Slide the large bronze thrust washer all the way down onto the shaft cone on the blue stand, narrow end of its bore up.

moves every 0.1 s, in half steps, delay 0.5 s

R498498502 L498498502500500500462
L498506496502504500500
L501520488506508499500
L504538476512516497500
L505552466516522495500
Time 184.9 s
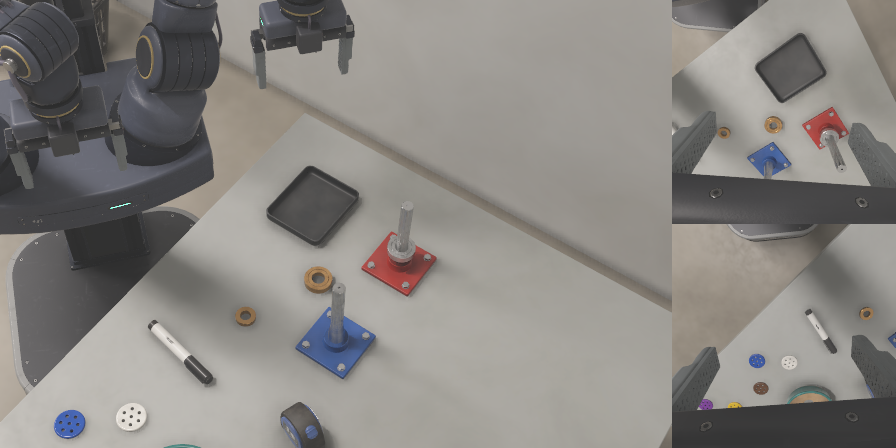C554 R425756453500600500596500527110e359706495 L498759502500600500596500527110e463711572

L508562457518526496500
L510568455520530496500
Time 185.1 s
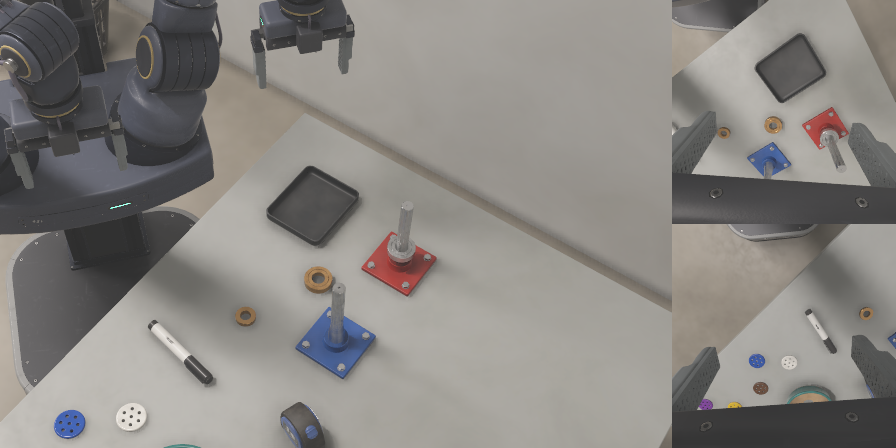C554 R425756454500600500596500527110e359706495 L498759502500600500596500527109e463711572

L510568455520530496500
R498500502 L508570453521530494500
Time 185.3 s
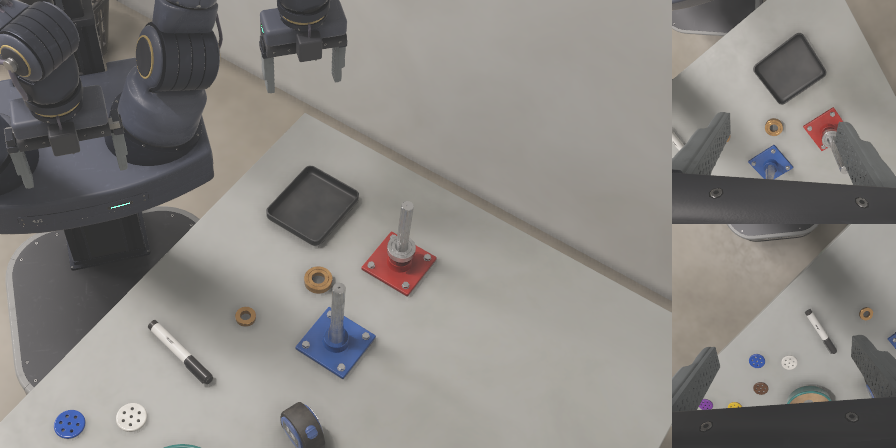C554 R425756454500600500596500527110e359706495 L498762501500600503597499523080e464710570

L508568453521530494500
L508570453523532494500
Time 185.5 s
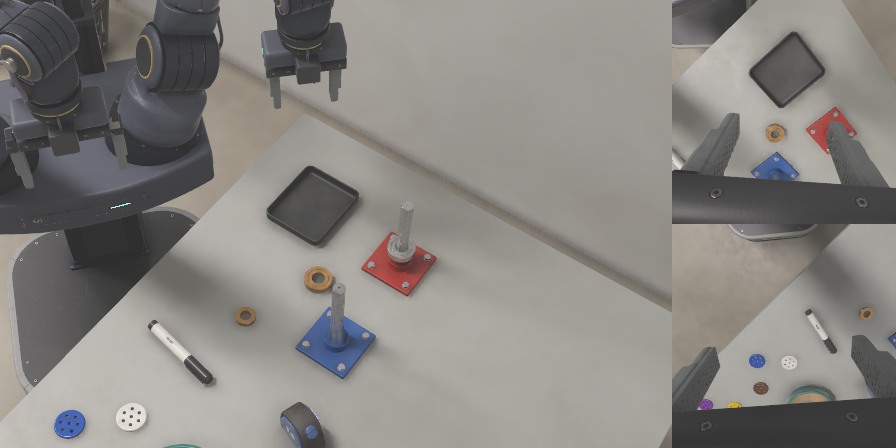C554 R425756454500600500596500527110e359706495 L499768497502600509599496514072e467709565

L508570455520530496500
L508572457520530496500
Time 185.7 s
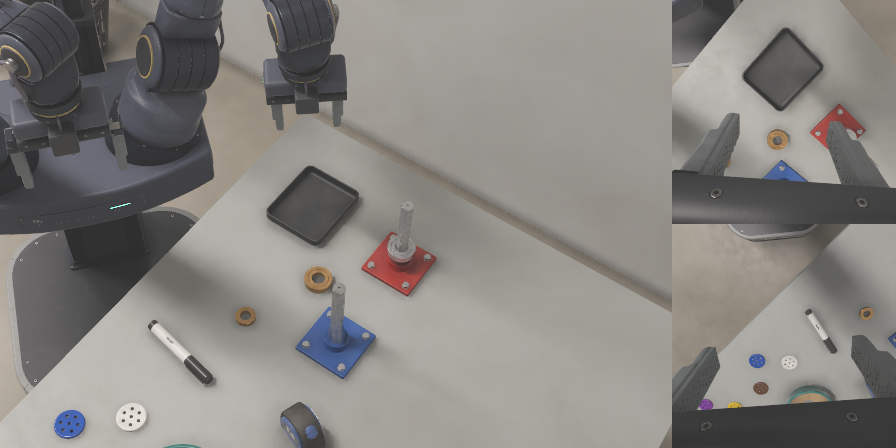C554 R425756453500600500596500527110e359706495 L501775492505598517600494503072e471709558

L510572461521530494500
L508576461521530494500
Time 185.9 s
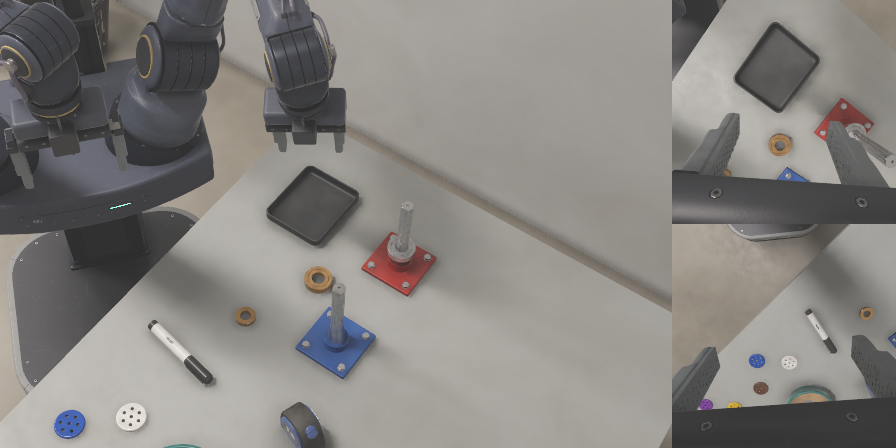C554 R425756453500600500596500527110e359706495 L502782487509597523599492492072e475709549

L505574464520530496500
L505574468520530496500
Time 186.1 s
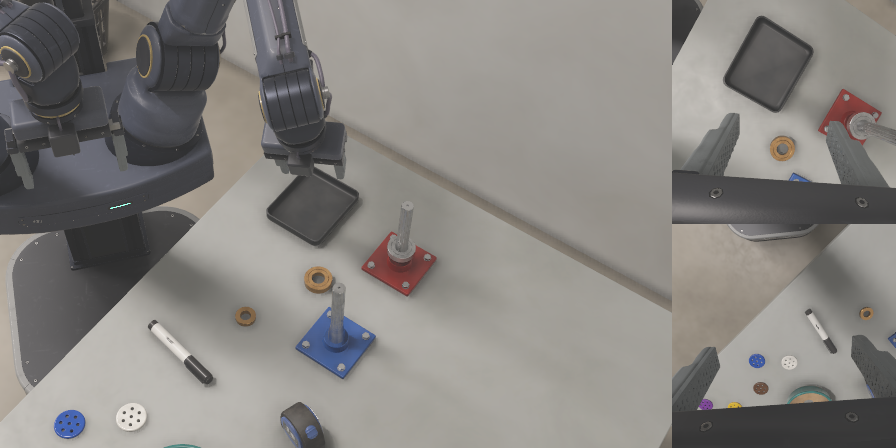C554 R425756453500600500596500527110e359706495 L503790481514594530598492480072e478710539

L507572472518528496500
L506568478516526495500
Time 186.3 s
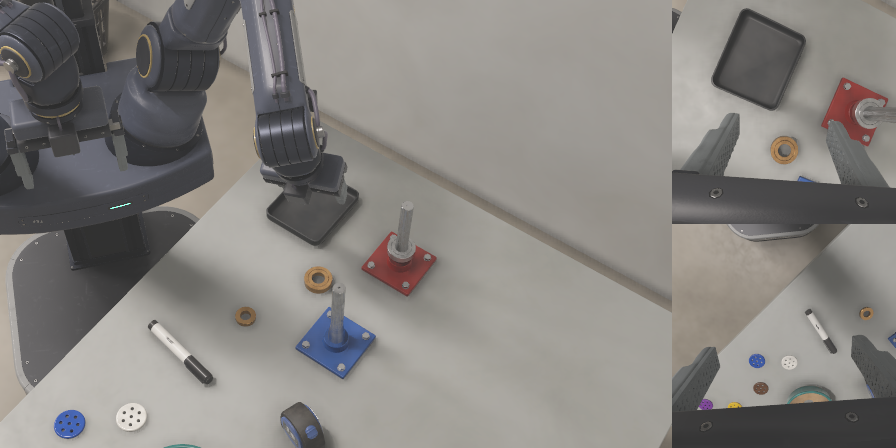C554 R425756454500600500596500527110e359706495 L504797477519592536595493469072e481712530

L503558484514520495500
L501548490510516497500
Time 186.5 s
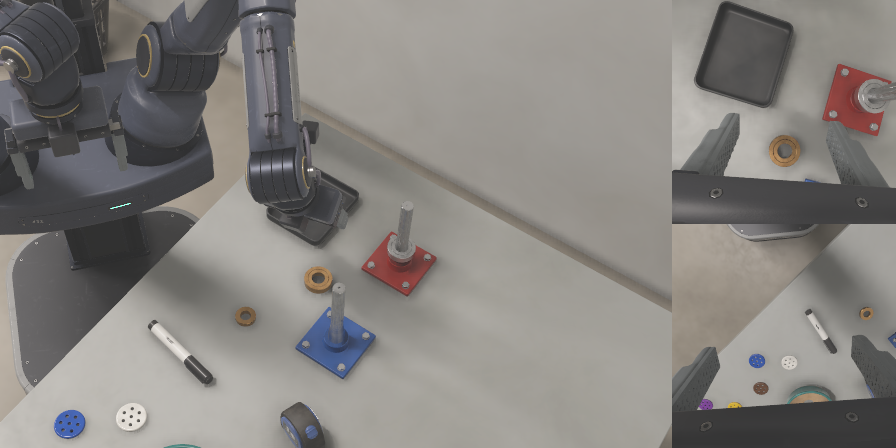C554 R425756453500600500596500527110e358706495 L505806473524588540591494459072e483715520

L499536492506510499500
L498526496
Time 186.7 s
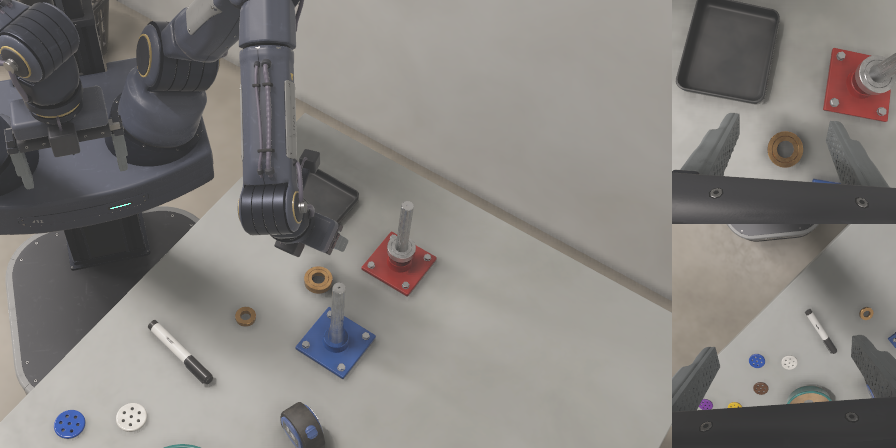C554 R425756453500600500596500527110e358706495 L505813469530584544586496449072e485719511

L498516498
L500506500
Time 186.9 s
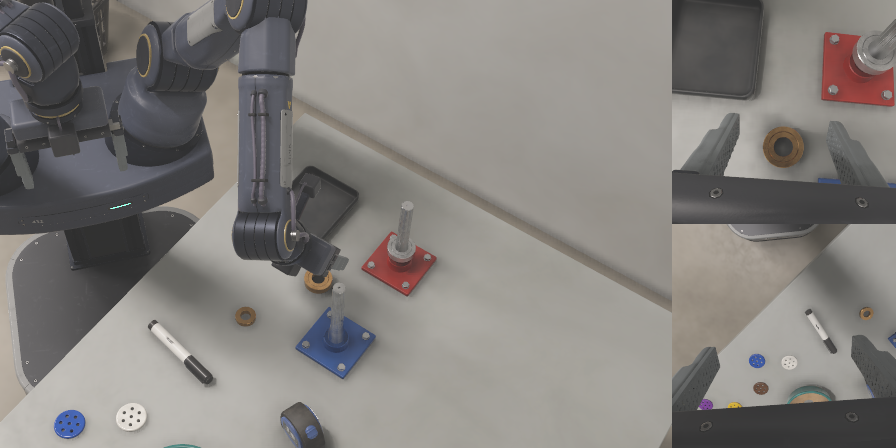C554 R425756453500600500596500527110e358706495 L506821467535581546581498441072e485723503

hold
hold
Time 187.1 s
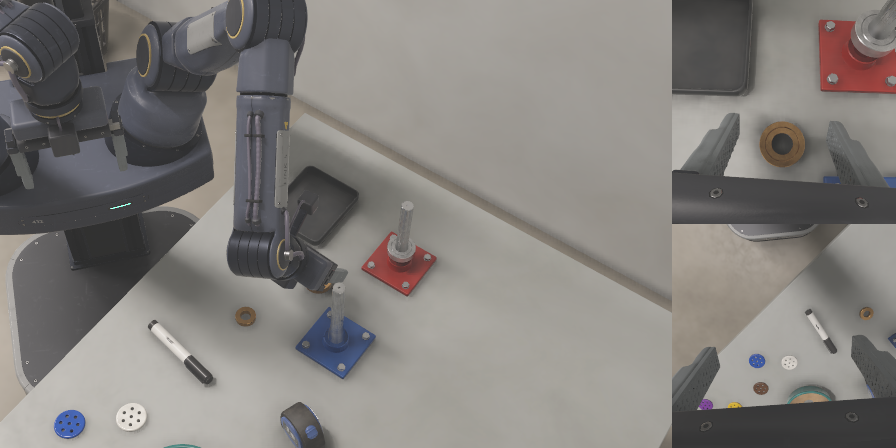C554 R425756453500600500596500527110e358706495 L506825466538579548578500437072e485727498

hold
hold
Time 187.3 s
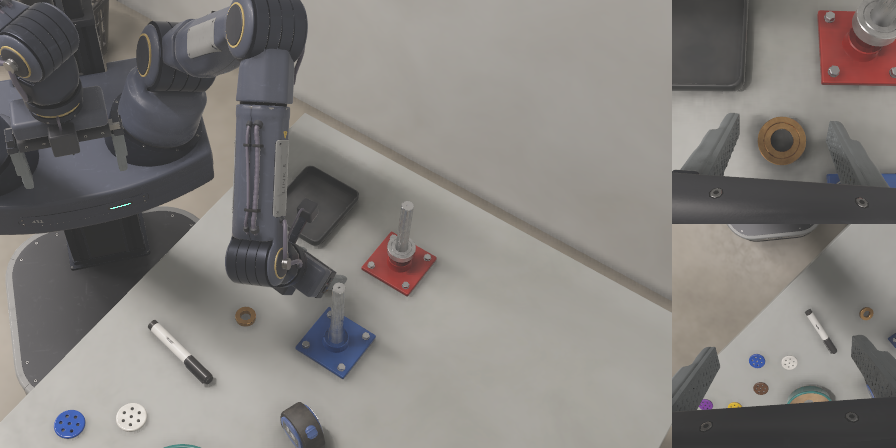C554 R425756453500600500596500527110e358706495 L506828466539579548577500437072e486729496

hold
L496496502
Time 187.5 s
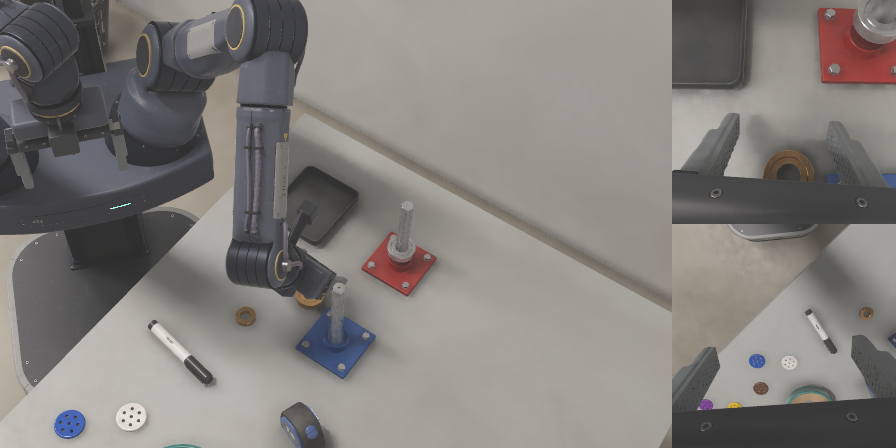C554 R425756454500600500596500527110e358706495 L507828465539579548577500437072e486729495

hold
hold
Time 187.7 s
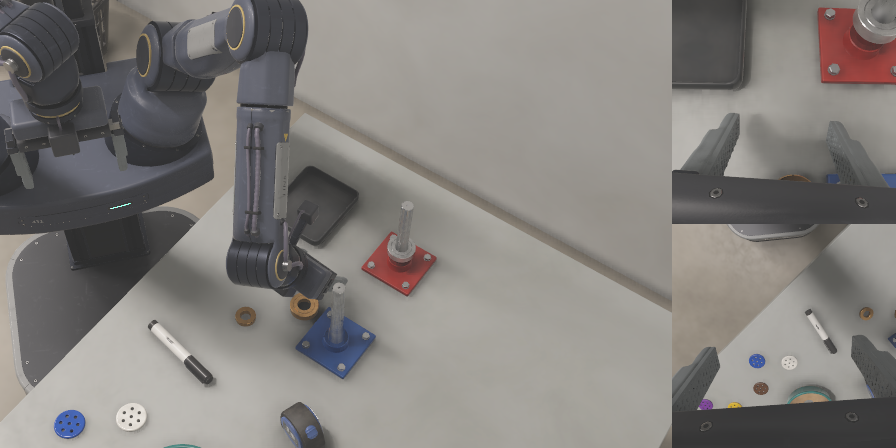C554 R425756453500600500596500527110e358706495 L507828465539579548577500437072e486729495

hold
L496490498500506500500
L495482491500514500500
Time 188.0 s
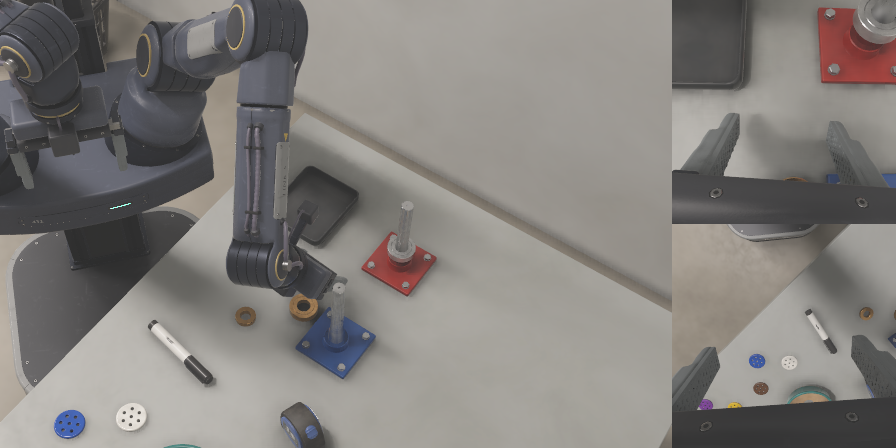C554 R425756453500600500596500527110e358706495 L507828465539579548577500437072e486729495

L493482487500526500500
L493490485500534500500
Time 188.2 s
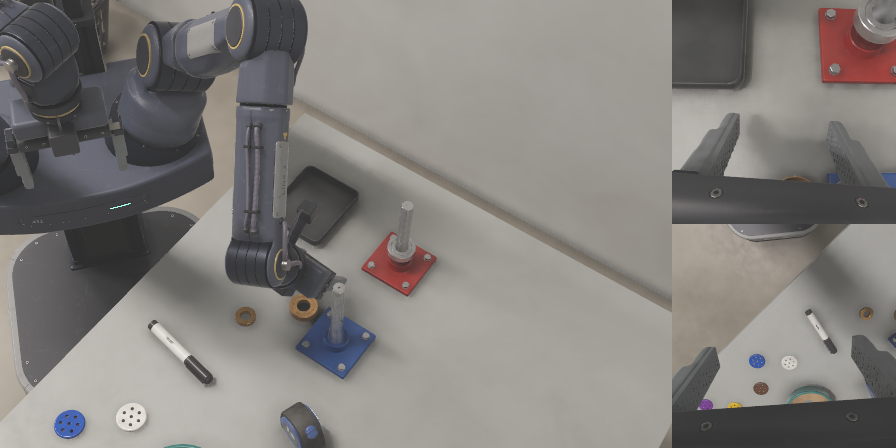C554 R425756453500600500596500527110e358706495 L506828465539579548577500437072e486729496

L493494485500538498500
L494496483498540498500
L494498483498540500500
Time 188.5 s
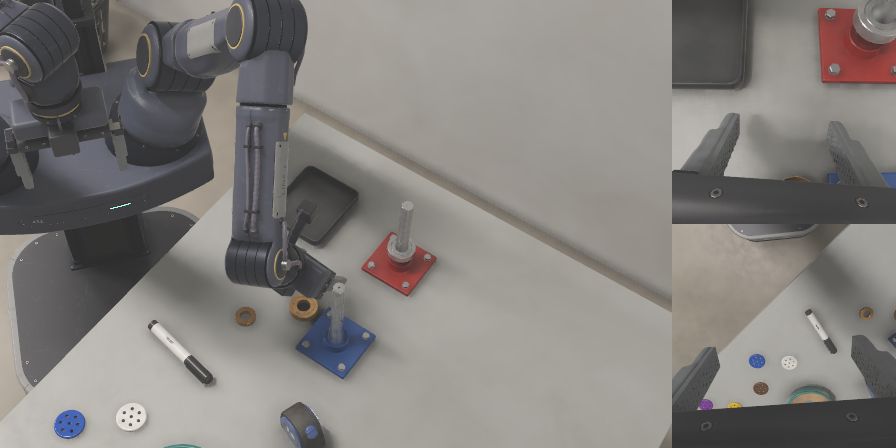C554 R425756453500600500596500527110e358706495 L506828465539579547577500436072e485729496

L494498483500540500500
L494498483500540500500
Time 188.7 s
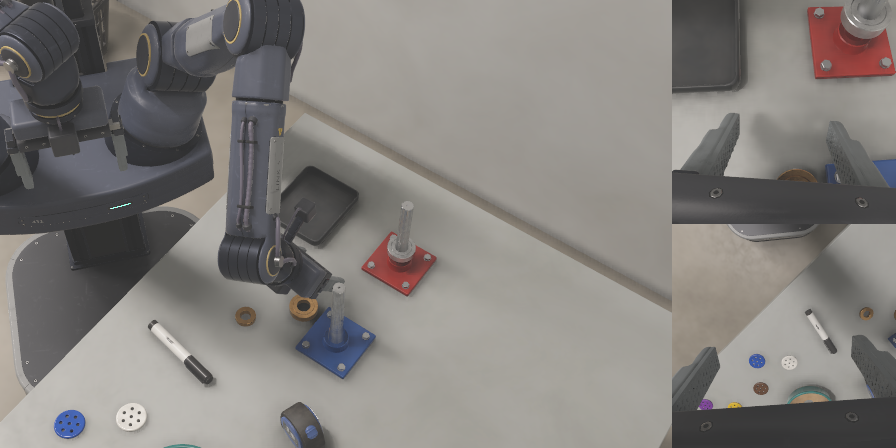C554 R425756453500600500596500527110e358706495 L506826464543579544571500430072e485727497

L492498483500540500500
L492498483500540500500
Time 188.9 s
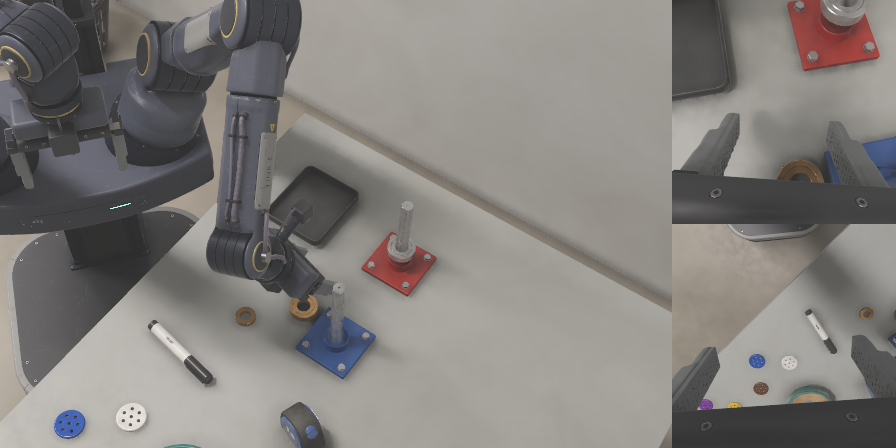C554 R425756453500600500596500527110e358706495 L505825462549579538561500420072e483726497

L492500483500540500500
L494502483500540500500
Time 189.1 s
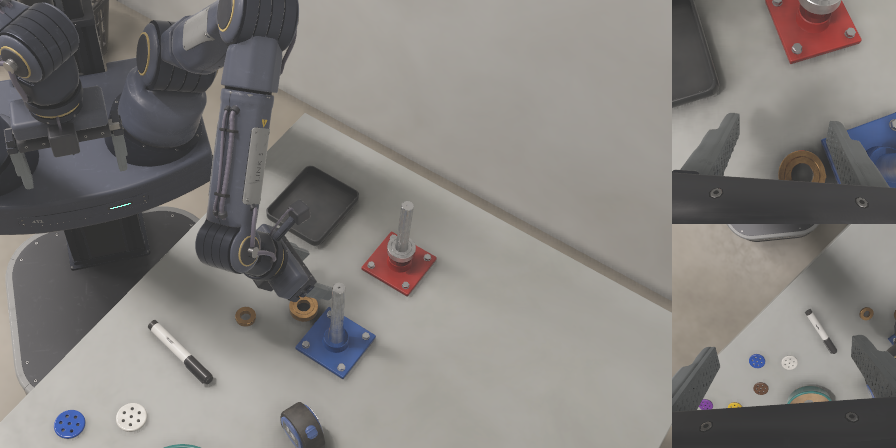C554 R425756453500600500596500527110e358706495 L505825460554579530549500413072e483725499

L493502485500540500500e508496517
L493504487500536500500
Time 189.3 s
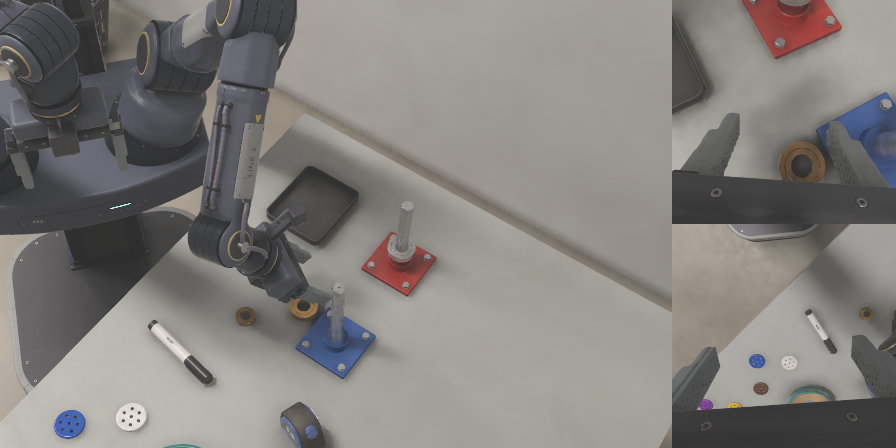C554 R425756453500600500596500527110e358706495 L504825458558579522536500407072e482724500

L493508489498534500500
L495508491498530500500
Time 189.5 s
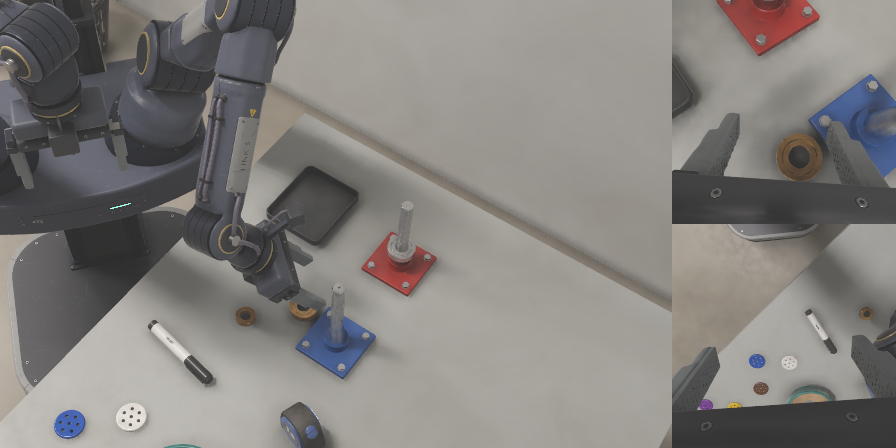C554 R425756453500600500596500527110e358706495 L503825456560579513522500402072e482723501

L497510494500526500500
L496518496500518500500
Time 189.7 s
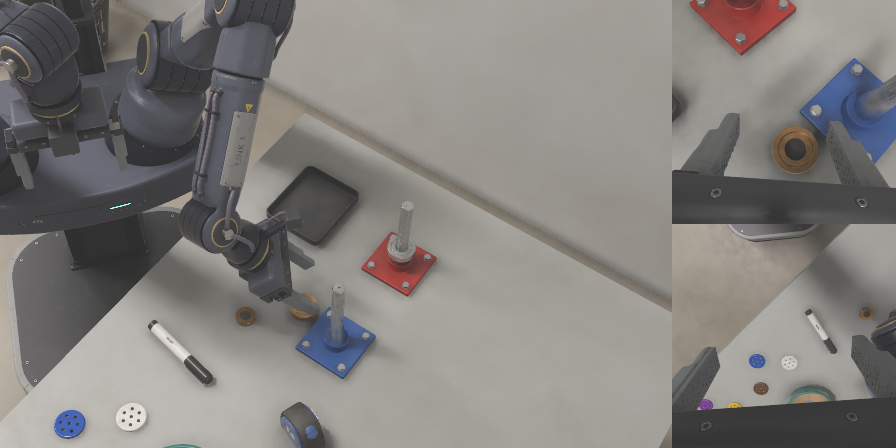C554 R425756453500600500596500527110e358706495 L503826455561579505507500400072e482722503

L496526498
L498524498
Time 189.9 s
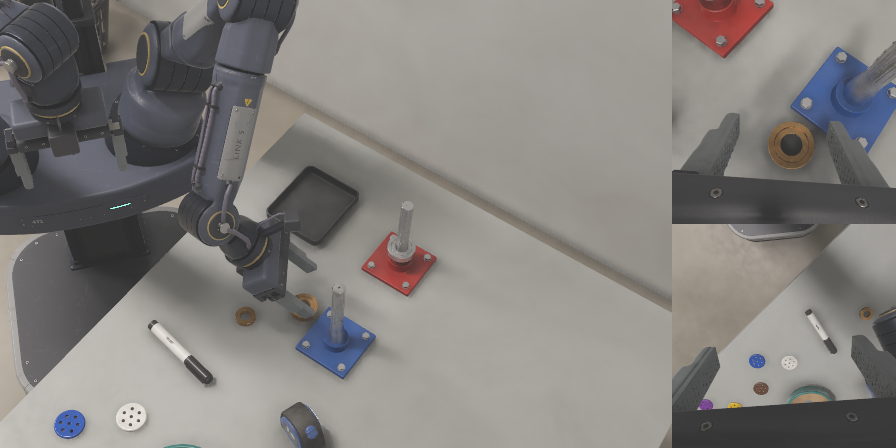C554 R425756453500600500596500527110e359706495 L502826453561579496494500400072e483721505

L498518500
L498510502
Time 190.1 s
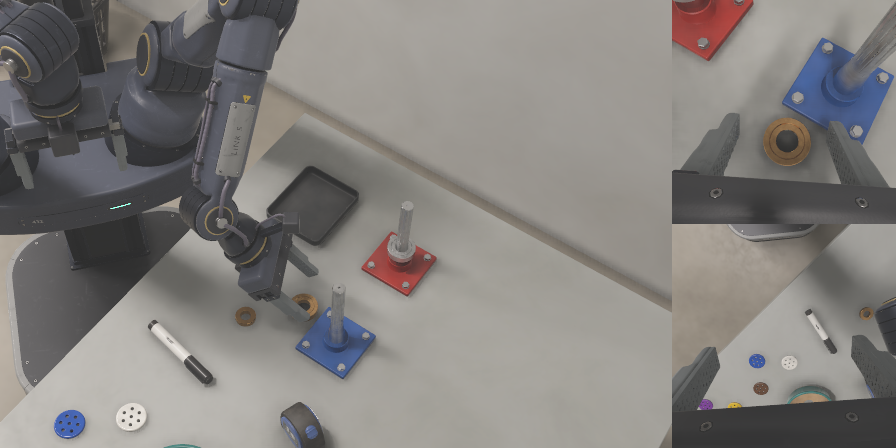C554 R425756453500600500596500527110e359706495 L502827452561579489483500402072e483721506

hold
hold
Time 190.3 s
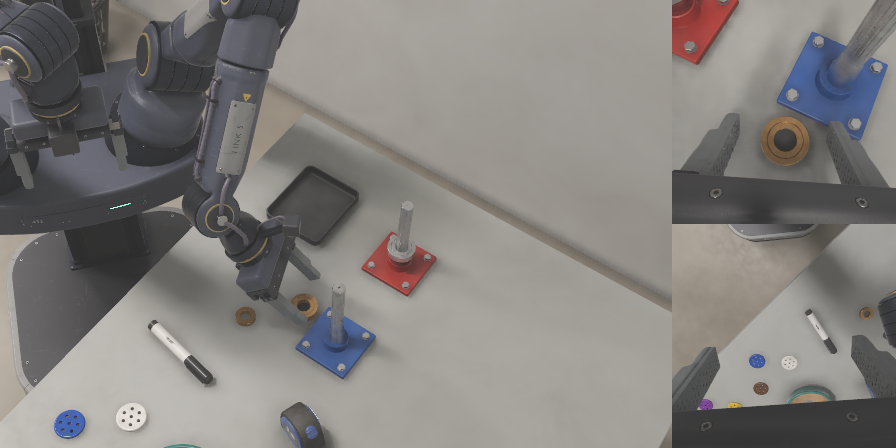C554 R425756454500600500596500527110e359706495 L501829451560579485476500403072e484721506

L498498502500500500461
hold
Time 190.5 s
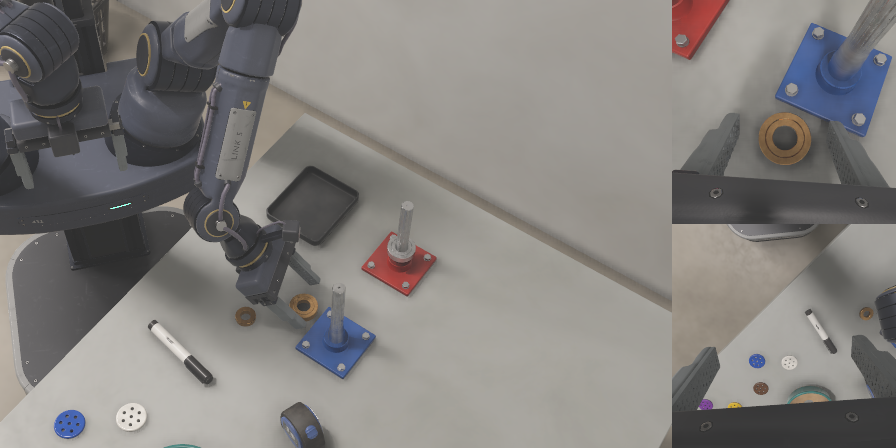C554 R425756453500600500596500527110e359706495 L501832451560579484475500403072e484723503

hold
hold
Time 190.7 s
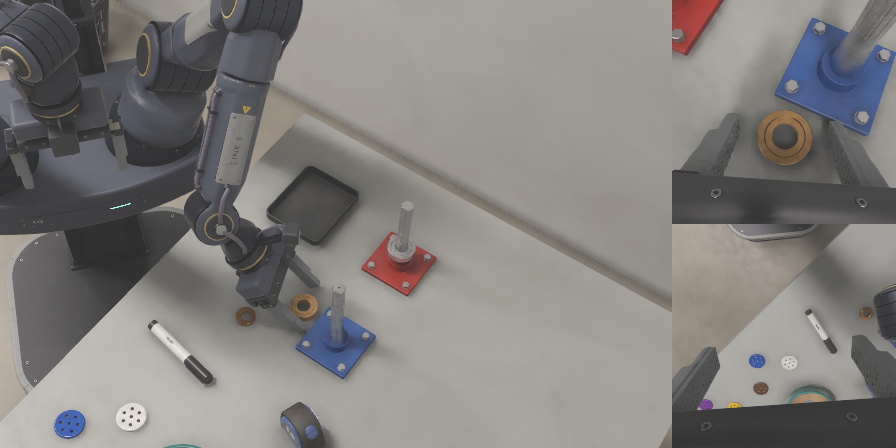C554 R425756453500600500596500527110e359706495 L501833451560579484475500403072e484723502

hold
hold
hold
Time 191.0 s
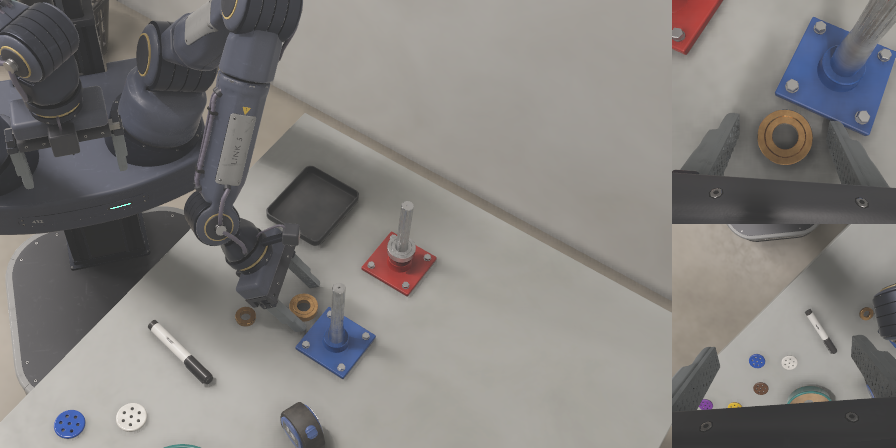C554 R425756453500600500596500527110e359706495 L501833451560579484475500403072e484723502

hold
L500482500
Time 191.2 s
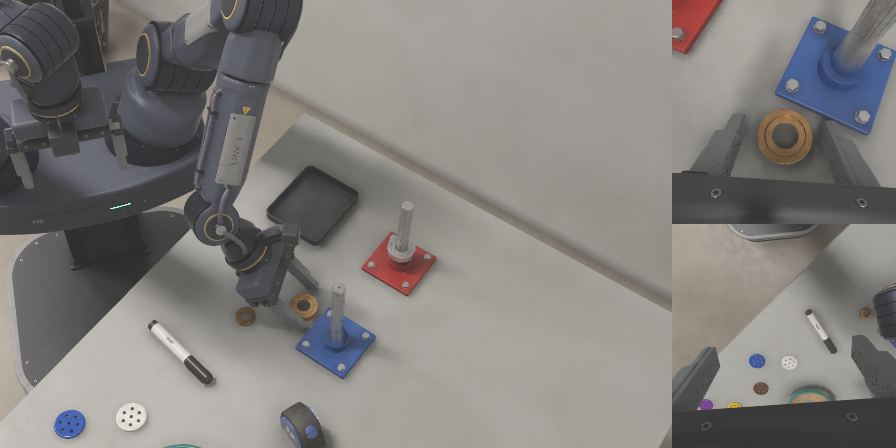C554 R425756453500600500596500527110e359706495 L501833451560579484475500403056e484723502

L500462498
L500438496
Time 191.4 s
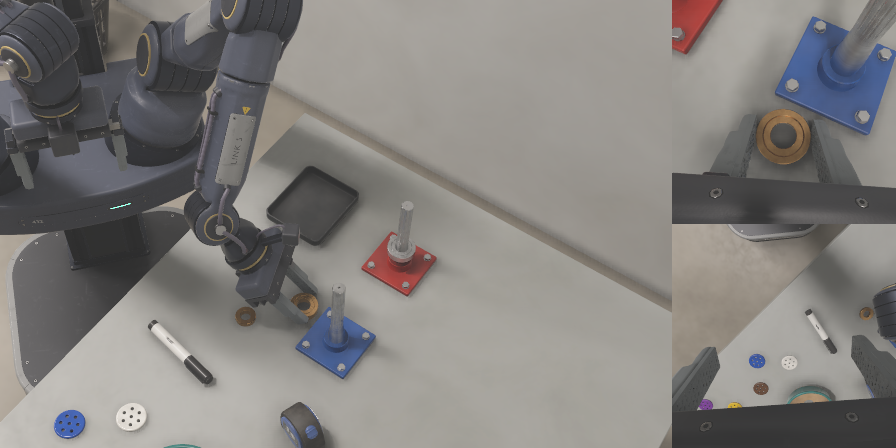C554 R425756453500600500596500527110e358706495 L501833451560579484475500403044e484723502

L500420498
L502408496
L504400496
L507396493
